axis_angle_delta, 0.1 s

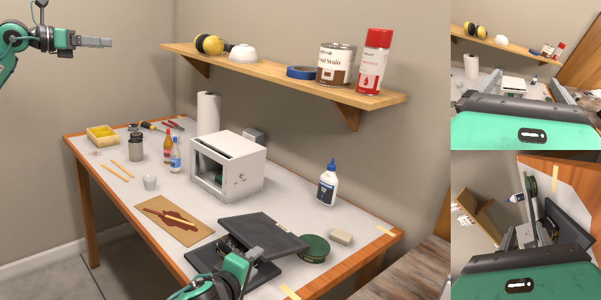R 584 -120 109, 92 34 -21, -22 0 -98, 44. L 470 422 522, 98 -19 -10, -17 -97 16, 110. Camera 134 -557 660, 57 71 -41, 79 -61 5

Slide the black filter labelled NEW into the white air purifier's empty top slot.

right position: 1.1 0.3 -1.3; rotation: 0.19 0.96 -0.21 0.2
left position: 0.0 0.0 0.0; rotation: 0.55 -0.83 -0.10 0.1
